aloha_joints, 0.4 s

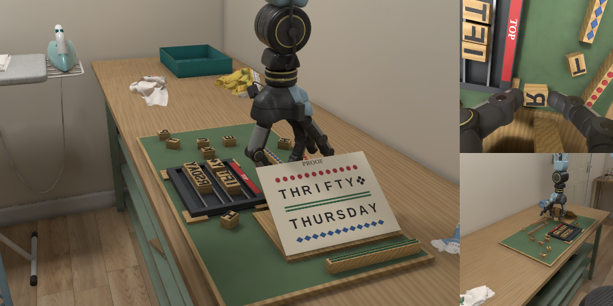R joints -20 69 1 111 6 -3 -15, 556 191 80, 4 2 -100, 87 50 4, 26, tips 0 -27 176, 30 109 169, 0 22 178, -30 110 169. Torso joints 844. Camera 452 -630 484, 0 91 -41, 100 0 1
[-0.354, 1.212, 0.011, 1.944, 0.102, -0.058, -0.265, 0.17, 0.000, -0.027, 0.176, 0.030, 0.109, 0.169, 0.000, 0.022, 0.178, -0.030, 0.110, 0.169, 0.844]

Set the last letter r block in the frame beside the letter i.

[-0.344, 1.210, 0.043, 2.116, 0.171, -0.225, -0.185, 0.07, 0.000, -0.023, 0.175, 0.030, 0.104, 0.172, 0.000, 0.016, 0.176, -0.030, 0.104, 0.172, 0.844]
